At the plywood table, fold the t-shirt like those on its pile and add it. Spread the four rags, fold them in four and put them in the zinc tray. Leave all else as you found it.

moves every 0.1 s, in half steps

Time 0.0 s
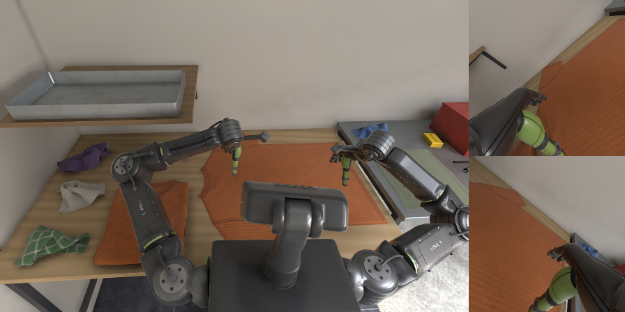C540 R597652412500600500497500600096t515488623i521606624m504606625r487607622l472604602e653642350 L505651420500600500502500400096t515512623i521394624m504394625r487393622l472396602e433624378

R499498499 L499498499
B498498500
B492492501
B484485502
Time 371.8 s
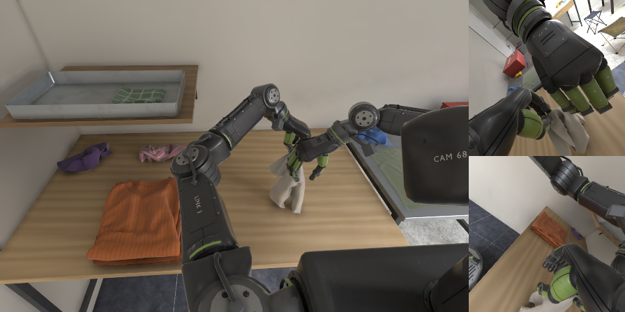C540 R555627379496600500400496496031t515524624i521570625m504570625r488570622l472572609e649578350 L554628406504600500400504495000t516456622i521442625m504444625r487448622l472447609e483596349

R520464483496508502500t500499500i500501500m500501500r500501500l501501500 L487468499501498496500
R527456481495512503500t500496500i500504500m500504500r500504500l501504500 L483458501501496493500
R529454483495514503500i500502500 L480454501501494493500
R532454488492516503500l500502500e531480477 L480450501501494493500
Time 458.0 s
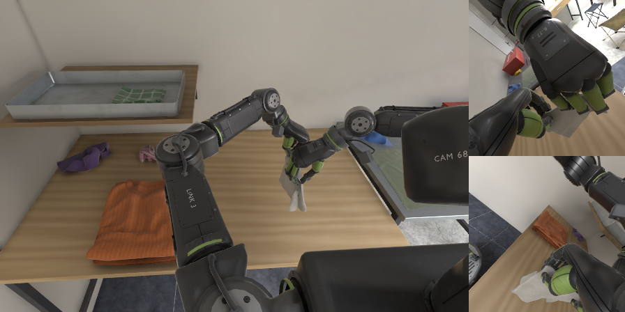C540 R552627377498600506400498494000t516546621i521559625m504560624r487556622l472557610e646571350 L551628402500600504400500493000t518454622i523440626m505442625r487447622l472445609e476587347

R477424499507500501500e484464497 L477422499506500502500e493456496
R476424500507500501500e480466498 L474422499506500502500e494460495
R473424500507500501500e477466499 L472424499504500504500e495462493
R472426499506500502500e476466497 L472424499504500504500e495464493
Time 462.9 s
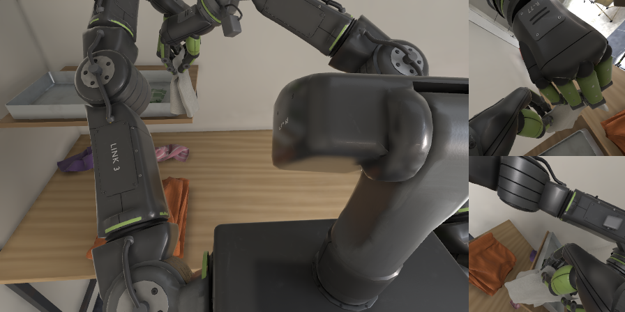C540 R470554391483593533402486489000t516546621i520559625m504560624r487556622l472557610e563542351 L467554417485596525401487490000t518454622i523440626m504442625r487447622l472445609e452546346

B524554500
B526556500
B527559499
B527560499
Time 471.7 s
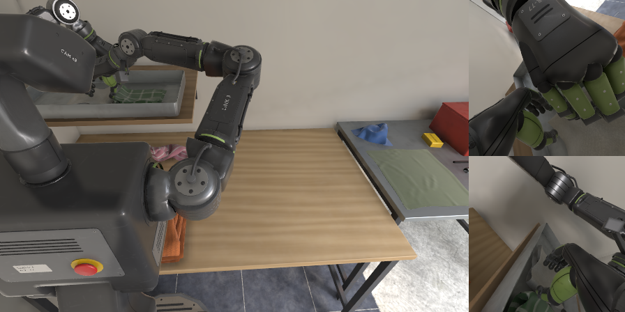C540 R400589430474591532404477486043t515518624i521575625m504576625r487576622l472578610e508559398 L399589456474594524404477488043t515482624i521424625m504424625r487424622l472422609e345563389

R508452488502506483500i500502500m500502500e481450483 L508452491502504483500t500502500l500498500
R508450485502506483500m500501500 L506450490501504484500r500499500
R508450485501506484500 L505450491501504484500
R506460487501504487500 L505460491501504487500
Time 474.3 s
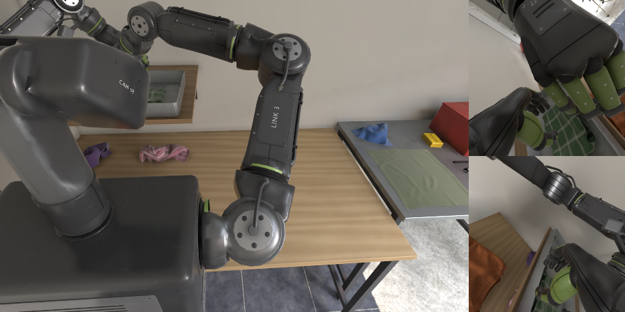C540 R430576403489594533401492491045t515517624i521577625m504577625r487577622l472579610e530546369 L428577430490596525401492492045t515483624i521424625m504424625r487423622l472421610e371561364

B451451500
B452451500
B453451500
B454453500
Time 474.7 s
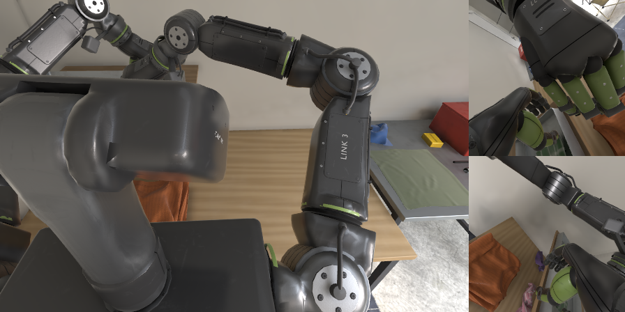C540 R453576384489594534401492491045t515517624i521577625m504577625r487577622l472579610e552546350 L451576411490596526401492492045t515483624i521424625m504424625r487423622l472421610e394561345

B457456501
B461460501
B466465500
B471470500
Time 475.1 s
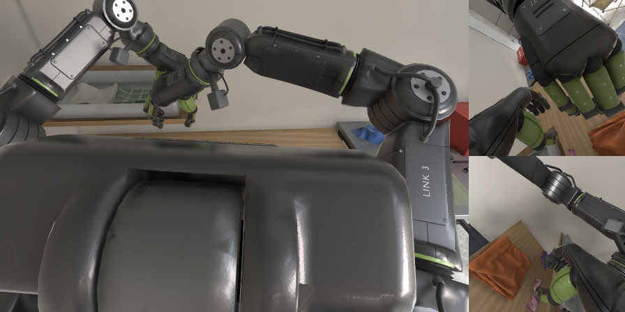C540 R472576368489594534401491490045t515517624i521577625m504577625r487577622l472579610e571546334 L470576395489596526401491491045t515483624i521424625m504424625r487423622l472421610e413561329

B477476500
B483483500
B490490500
hold
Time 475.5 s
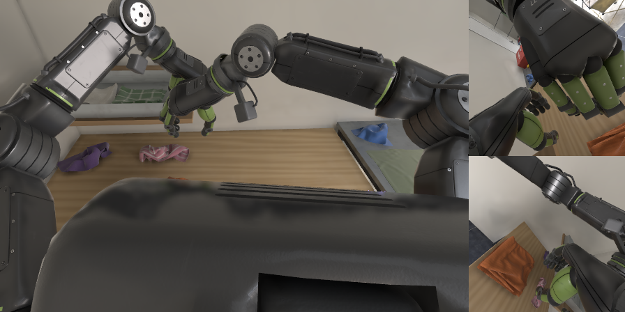C540 R480576360489594534401491490045t515517624i521577625m504577625r487577622l472579610e579546327 L479576387489596526401491492045t515483624i521424625m504424625r487423622l472421610e421561322

hold
hold
hold
hold
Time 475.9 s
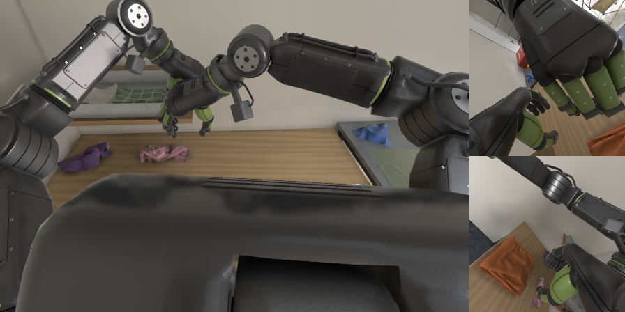C540 R479577361489594533401492490045t515517624i521577625m504577625r487577622l472579610e579546327 L477577389490596525401492491045t515483624i521424625m504424625r487423622l472421610e421561322

hold
hold
hold
hold
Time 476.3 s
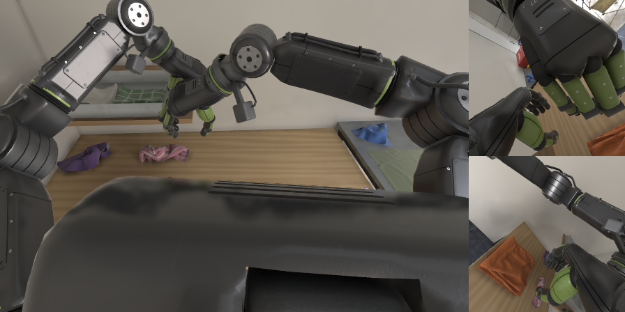C540 R480576361489594534401492490045t515517624i521577625m504577625r487577622l472579610e579546327 L478576388490596526401492491045t515483624i521424625m504424625r487423622l472421610e421561322

hold
hold
R501504496e499510501 L501504496e503508503
R501516496e499522501 L501516496e503520503
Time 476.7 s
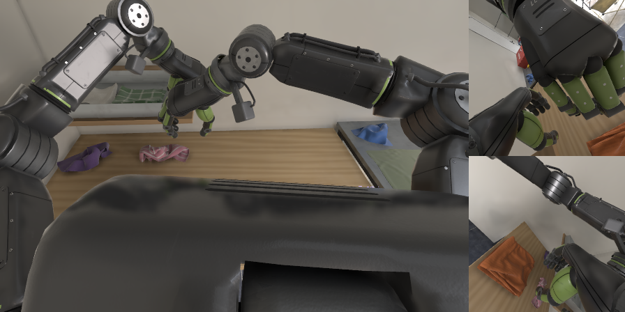C540 R479577361489594533401492490045t515517624i521577625m504577625r487577622l472579610e579546327 L478577388490596525401492491045t515483624i521424625m504424625r487423622l472421610e421562322

R503530497e499536501 L501530496e504534501
R503542497e499546501 L503540497e503544503
R501550499e500550503 L501550499e500550503
R501550499e500550506 L501552499e499550501
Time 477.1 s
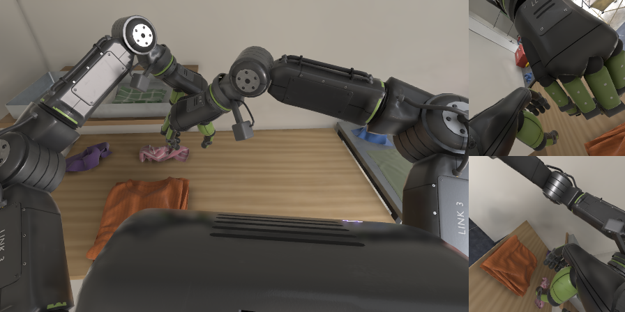C540 R479586361489594533401492490045t515517624i521577625m504577625r487577622l472579610e579555327 L478586388490596525401492491045t515483624i521424625m504424625r487423622l472421610e421570322

R501544499e500546503 L500544497e500546503
R501540499e499544501 L501538499e501542501
R503536497e499542501 L503536497e504540501
R503538497e499542501 L503536497e504540501
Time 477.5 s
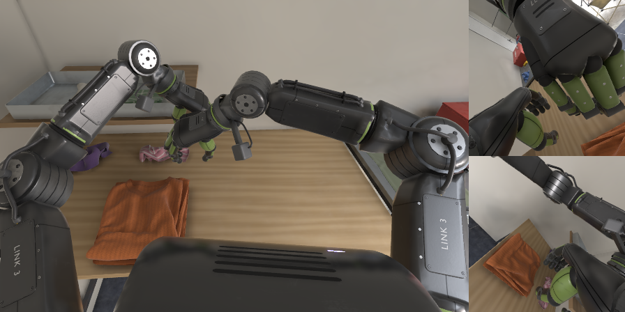C540 R479596361489594533401492490045t515517624i521577625m504577625r487577622l472579610e579564327 L478596388490596525401492491045t515483624i521424625m504424625r487423622l472421610e420580322

R501538499e499542501 L501538496e501542501
R501536499e499542501 L500536497e501540501
R500538497e499542501 L501538499e503540503
R500538497e499542501 L501536499e504540501
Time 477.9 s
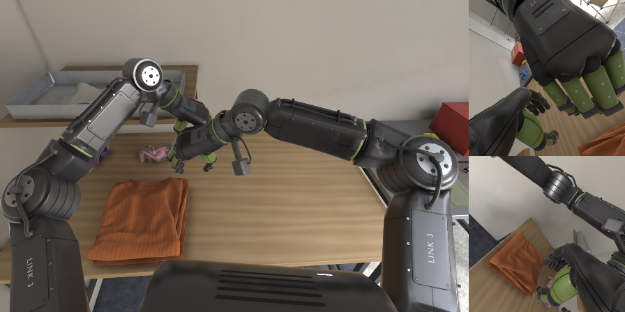C540 R479604361489594534401492490045t515517624i521577625m504577625r487577622l472579610e579573327 L478604388490596525401492491045t515483624i521424625m504424625r487423622l472421610e420588322

R503536497e499542501 L501536499e504540501
R503536497e499542501 L501536499e503540500
R501536499e499542501 L503538497e501540501
R501538499e499542501 L501538496e501540501
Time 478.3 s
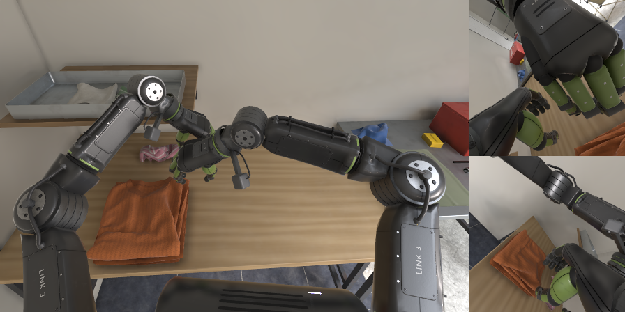C540 R479613361489594533401492490045t515517624i521577625m504577625r487577622l472579610e579581328 L478613388490596525401492491045t515483624i521424625m504424625r487423622l472421610e420597322

R501534499e497540500 L500534497e504540501
R500524497e497536497 L500524497e507534501
R500512497e497524500 L503512497
Re499508501 L503502497
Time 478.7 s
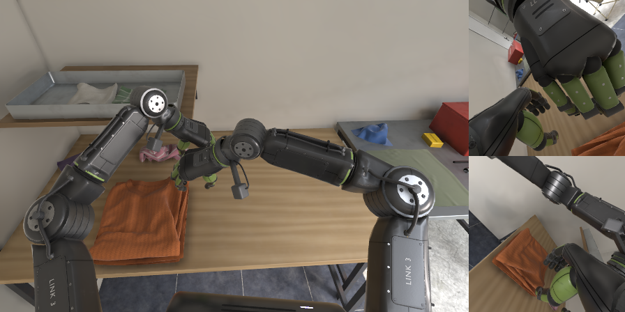C540 R479619361489594533401492490045t515517624i521577625m504577625r487577622l472579610e579589327 L478619388490596525401492491045t515483624i521424625m504424625r487423622l472421610e421604322

hold
hold
hold
hold
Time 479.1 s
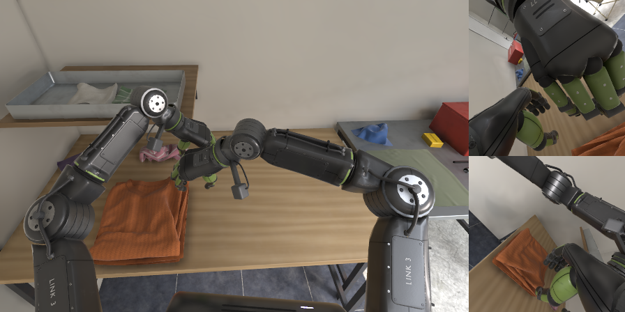C540 R479619361489594533401492490045t515517624i521577625m504577625r487577622l472579610e579588327 L478619388490596525401492491045t515483624i521424625m504424625r487423622l472421610e421604322

R510502495494506500500 L501504499498494496500
R518504495490512499500i500499500 L501508499498488493500
R527506494484520499500 L500514500495480490500
R532510494480526501500t500501500m500499500 L499518501494474486500i500499500m500499500
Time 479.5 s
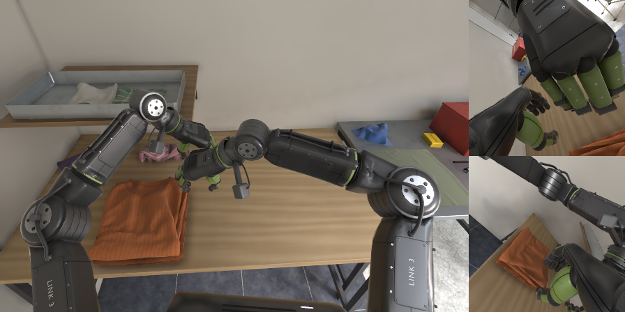C540 R483620360492596528400491499045t515517624i521576625m504577625r487577622l472579610e581588326 L478621388492597523402496483045t515483624i521424625m504424625r487423622l472421610e419605321

R537512495477528501500 L500520503495472485500
R539512495477528501500t500502500i500499500r500499500l500499500 L500522503495470485500
R541512496477528501500t500501500e529496486 L500524503494470486500
R541512496479528503500t500501500e530498484 L500526503494470486500
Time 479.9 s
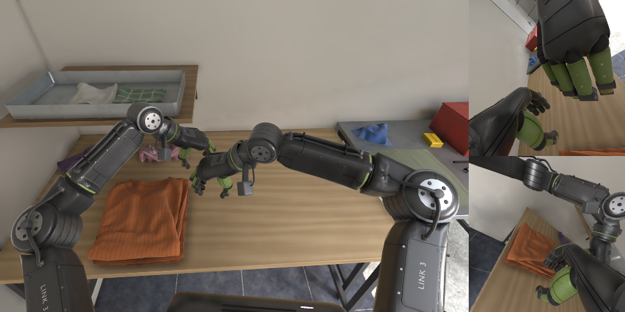C540 R491623359494599512403492522043t515518624i521575625m504576625r487576622l472578610e588587324 L478626389498599517408505462045t515483624i521423625m504423625r487423622l472421610e413609320

R544512499478528504500e533502487 L499526504496468486500
R545512497478528504500m500499500 L499528504496466486500
R547512499478528504500 L499528504497466489500
R545514500478526504500t500501500i500499500r500499500 L500532506497466489500e482502487
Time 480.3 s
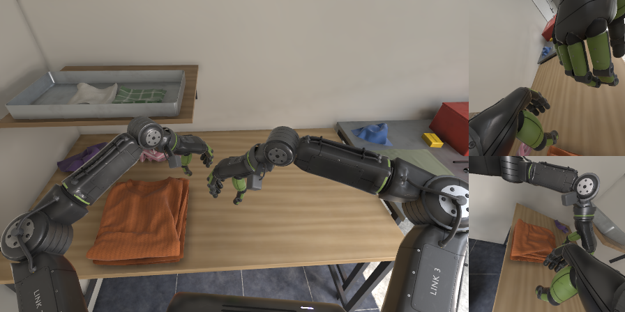C540 R500626358492600497410494543042t515519624i521575625m504575625r487576622l472578610e595588320 L478632390504599514421512440045t515483624i521423625m504423625r487423622l472421610e408613317

R547514502479526505500 L502532507498466490500e487502491
R548512500482526505500t500501500l500499500 L500530506497466492500e490504494
R550512501482526505500 L502532504495466493500
R550514501482526505500t500501500i500499500r500499500 L500534506497466495500
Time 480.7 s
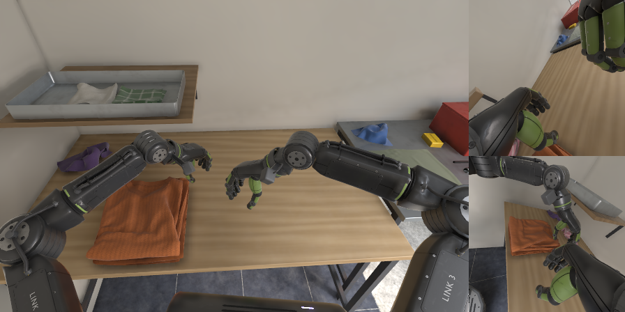C540 R510629358486598485420498560040t515519624i521574625m504575625r488575622l472577610e604590317 L478640392507599512440514421045t515483624i521423625m504423625r487423622l472421610e406613316

R550514501483526507500m500499500 L502534507497464495500
R551512503485526508500m501500500l500499500e538514475 L502536507497464497500
R553512504486524509500m500499500e540516474 L503538508497464497500
R553512504486524509500e542522473 L505536510499464499500
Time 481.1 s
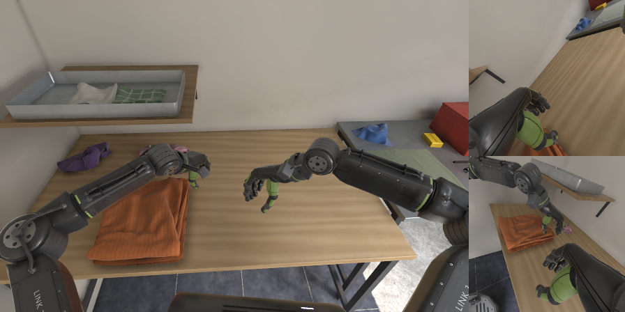C540 R521632359476594477433501574039t515520624i521573625m504574625r488574622l472576610e613594311 L478648394507599512463513408045t515483624i521423625m504423625r487423622l472421610e407613317

R553512507487526512500e542526473 L505538510499464499500
R551512508490526515500t500501500i500499500r500499500e542528471 L505540510499464499500
R551512508491524516500e541526466 L506540511500464500500
R551512508491524516500t500501500l500499500e539528465 L506540514500464500500
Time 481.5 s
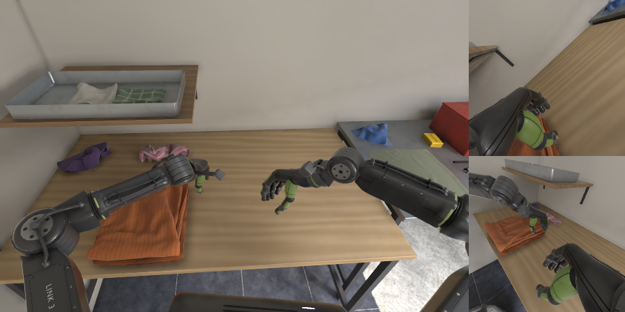C540 R532635361461589475448502586038t515521625i521573625m504574625r488574622l472576610e622600305 L479657397504599512489513401045t515483624i521423625m504423625r487423622l472421610e412614320

R552512511491526516500m500499500e538534467 L506542514500464500500
R550512513494526516500 L505542512500466503500
R550512513495526517500 L508544512500466503500e545508524
R550512513495524517500 L506542514501464501500
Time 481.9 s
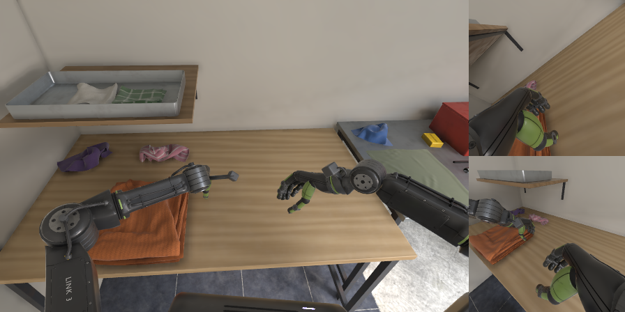C540 R542638364445581479466501594037t515521625i521573625m504573625r488574622l472575610e630607297 L481667400500599513515512402045t515483624i521423625m504423625r487423622l472421610e420617325

R550512513497524519500 L506542514501464501500
R548510513497524519500 L506542514502466504500
R539508510497520516500 L506534511502472504500
R527506505499514510500 L503524508501480501500
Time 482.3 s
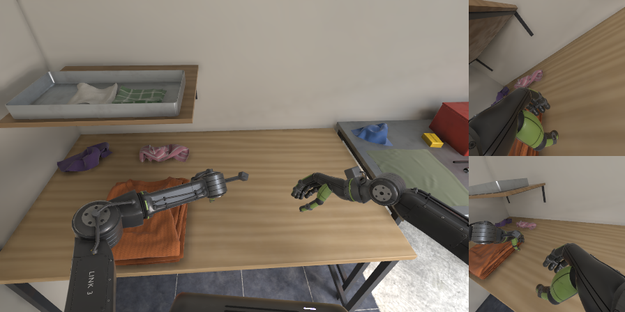C540 R553640368432572488482500598037t515521625i521573625m504573625r488574622l472575610e636615289 L483676403495599513539514409045t515483624i521423625m504423625r487423622l472421610e431621330

R511502502499508504500 L499512504500490500500
hold
hold
hold
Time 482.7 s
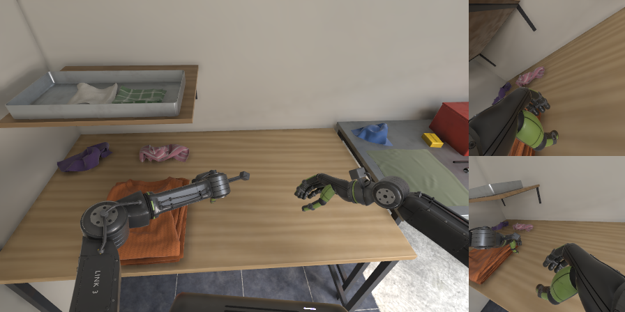C540 R554641368430571489485500599037t515521625i521573625m504573625r488574622l472575610e636617288 L482677404494599513543514411045t515483624i521423625m504423625r487423622l472421610e433622331

R500498497
hold
R497498497
R493498499
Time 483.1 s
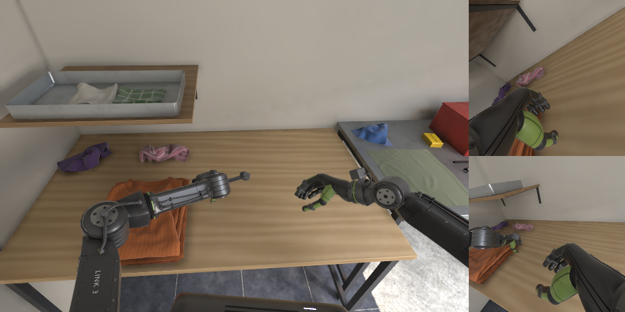C540 R554641368430571490485500599037t515521625i521573625m504573625r488574622l472575610e636617288 L483677404494599513543514411045t515483624i521423625m504423625r487423622l472421610e433622331

hold
hold
hold
B502500500
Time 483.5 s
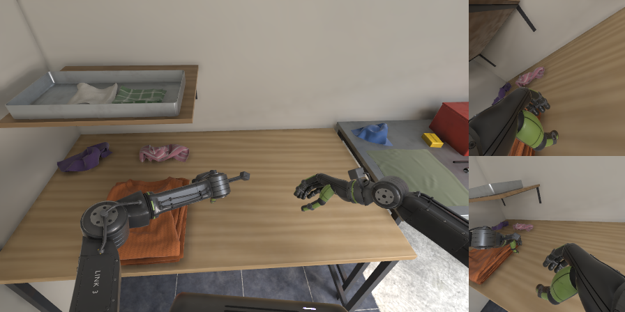C540 R554641369430571489485500599037t515521625i521573625m504573625r488574622l472575610e636616288 L483677404494599513543514411045t515483624i521423625m504423625r487423622l472421610e433622331

B509499500
L497498500 B521497500
B533495500
B543494499
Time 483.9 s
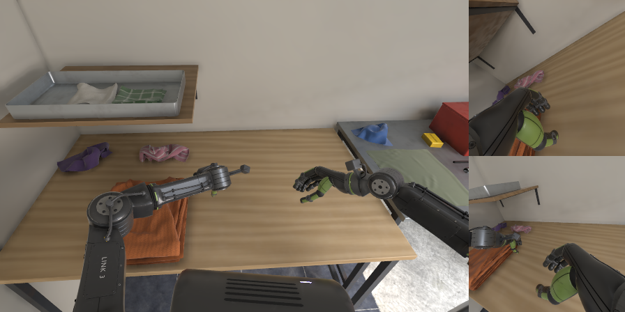C540 R555640378430571490486500599037t515521625i521572625m504573625r488574622l472575610e637616297 L483677414494599513543514411045t515483624i521423625m504423625r487423622l472421610e434622339

B550493499
B553492500
B554492500
B551493499
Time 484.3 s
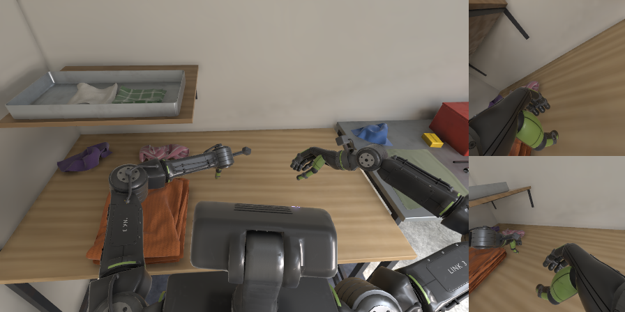C540 R557641402430571490486500599037t515521625i521572625m504573625r488574622l472575610e639616319 L485677438494599512542514410045t515483624i521423625m504423625r487423622l472421610e436622362

B546494499
B538495500
B528496500
B515497500
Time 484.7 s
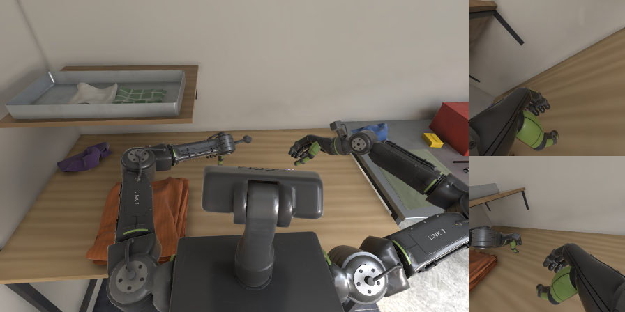C540 R558641418430571489486501599037t515521625i521572625m504573625r488574622l472575610e640617335 L487678453494599512542514410045t515483624i521423625m504423625r487423622l472421610e436622379

hold
hold
hold
hold
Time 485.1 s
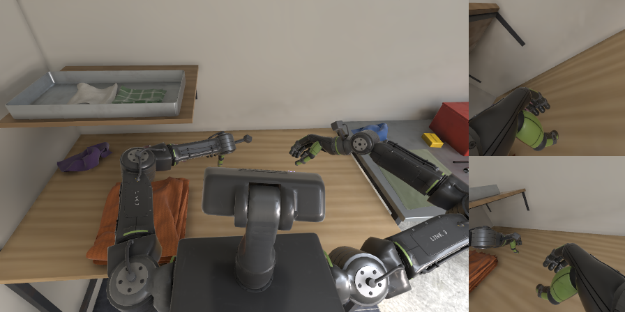C540 R558640416430571490486500599037t515521625i521572625m504573625r488574622l472575610e640617336 L487677452494599513542514410045t515483624i521423625m504423625r487423622l472421610e437622380

hold
hold
hold
hold
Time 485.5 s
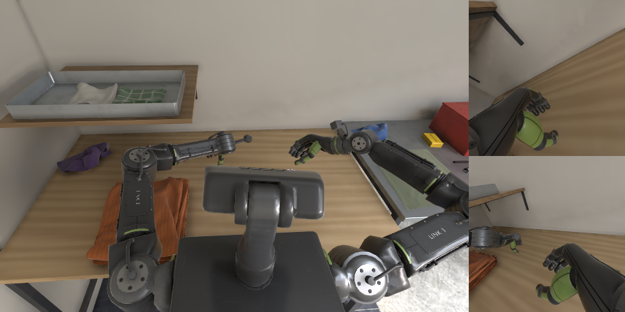C540 R558641417430571490486500599037t515521625i521572625m504573625r488574622l472575610e640616337 L487677453494599513542514410045t515483624i521423625m504423625r487423622l472421610e437622380

hold
hold
L486500501
L470500503
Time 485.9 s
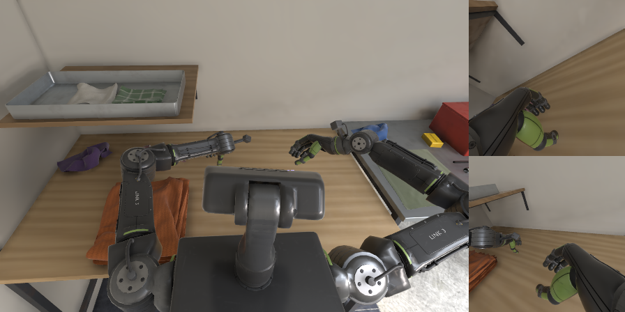C540 R558641417430571490486500599037t515521625i521572625m504573625r488574622l472575610e640616337 L485677453494599513542514410045t515483624i521423625m504423625r487423622l472421610e436622380

L452500506499502499500
L440500508
L435502509499500499500
L435502509499500499500
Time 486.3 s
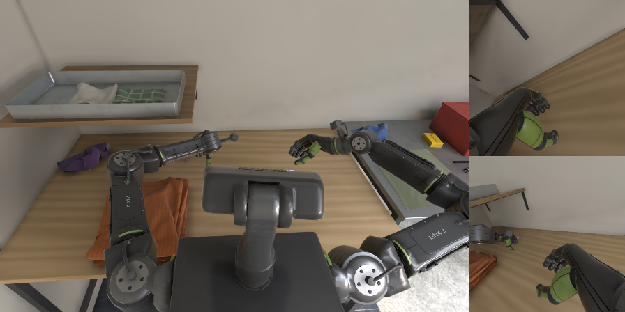C540 R558641417430571490486500599037t515521625i521572625m504573625r488574622l472575610e640616337 L473678456495599511542512410045t515483624i521423625m504423625r487423622l472421610e428623377

L437502511499502499500e467500486
L435502509497502500500e468498485
L434500511497502500500e469498483
L435502509
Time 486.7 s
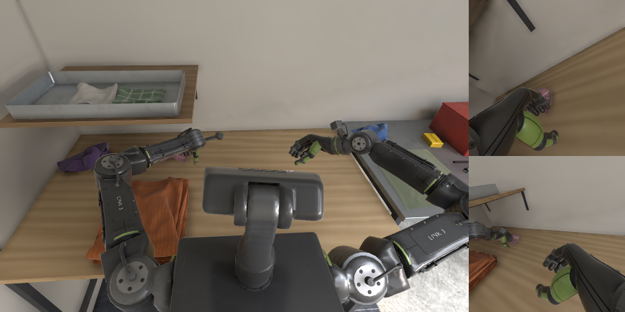C540 R558641417430571490486500599037t515521625i521572625m504573625r488574622l472575610e640617337 L459679458495599510540511409045t515483624i521423625m504423625r487423622l472421610e421623374

L435502509499500499500
L438502509497500497500
L448500507
L463500505
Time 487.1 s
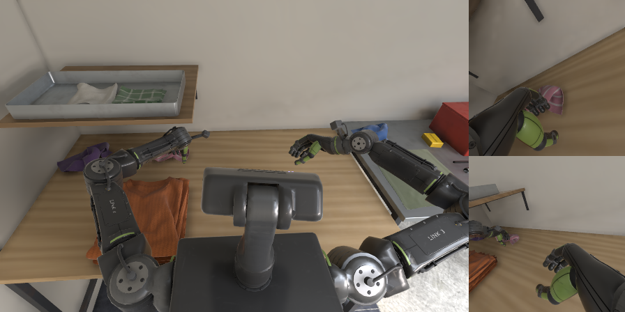C540 R558641417430571490486500599037t515521625i521572625m504573625r488574622l472575610e640617337 L448680461497600508540509409045t515483624i521423625m504423625r487423622l472421610e415624371

L480500501
L493498499500502500500
hold
hold
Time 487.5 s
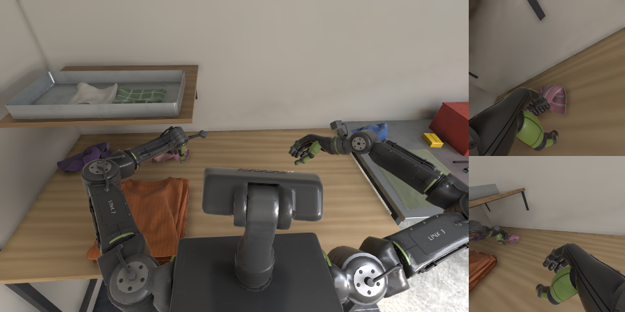C540 R558641417430571490486500599037t515521625i521572625m504573625r488574622l472575610e640617337 L446680461497600508539508408045t515483624i521423625m504423625r487423622l472421610e414625370

L501498501t500499500r500501500l500501500
L500500506501502501500t501494500i500503500m500502500r500504500l500504500
L501500511503506500500t500496500i500504500m500504500
L501502514503508500500t500493499m500502500r500504500l500504500
